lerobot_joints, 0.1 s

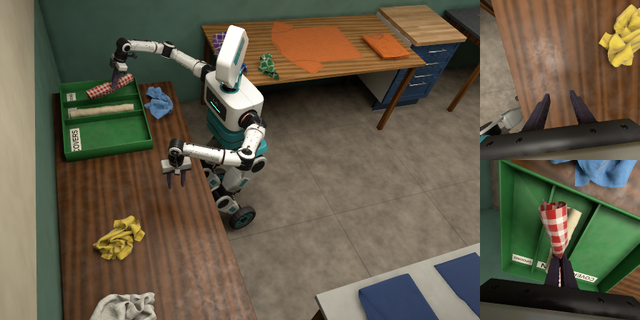R joints 97 69 -72 83 84 -95 14, 534 -481 188, 34 -1 -94, 3 100 0, 5. L joints 110 45 -99 81 103 -98 -69, 522 292 154, 1 0 -100, 97 -26 0, 50. Torso joints 265. Base. Camera 1013 1286 1606, -44 -51 -74, -84 54 12
{"right_j1.pos": 96.7, "right_j2.pos": 69.4, "right_j3.pos": -72.3, "right_j4.pos": 82.9, "right_j5.pos": 84.3, "right_j6.pos": -94.9, "right_j7.pos": 14.3, "right_grip.pos": 4, "left_j1.pos": 110.3, "left_j2.pos": 45.4, "left_j3.pos": -98.8, "left_j4.pos": 81.2, "left_j5.pos": 103.0, "left_j6.pos": -97.6, "left_j7.pos": -69.3, "left_grip.pos": 39, "t1.pos": 264.7, "forward.pos": 0.0, "left.pos": 0.0, "turn_left.pos": 0.0}

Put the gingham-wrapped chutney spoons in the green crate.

{"right_j1.pos": 96.5, "right_j2.pos": 69.1, "right_j3.pos": -72.0, "right_j4.pos": 77.6, "right_j5.pos": 82.2, "right_j6.pos": -94.6, "right_j7.pos": 13.0, "right_grip.pos": 0, "left_j1.pos": 110.3, "left_j2.pos": 45.4, "left_j3.pos": -98.8, "left_j4.pos": 81.2, "left_j5.pos": 103.0, "left_j6.pos": -97.6, "left_j7.pos": -69.3, "left_grip.pos": 39, "t1.pos": 264.7, "forward.pos": 0.0, "left.pos": 0.0, "turn_left.pos": 0.0}
